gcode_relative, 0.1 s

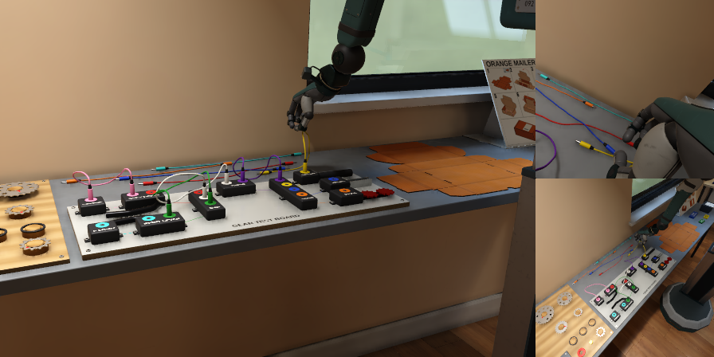R 241 -580 122, 30 -4 -95, -13 -99 0, 7, tips 18 31 107, 18 62 108, 6 44 74. Base. Camera 931 570 426, -45 -84 -31, -88 47 2

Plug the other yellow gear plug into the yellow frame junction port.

G91 G1 X1.8 Y-9.1 Z-17.7 A0.2 B1.0 C1.2 S7.3
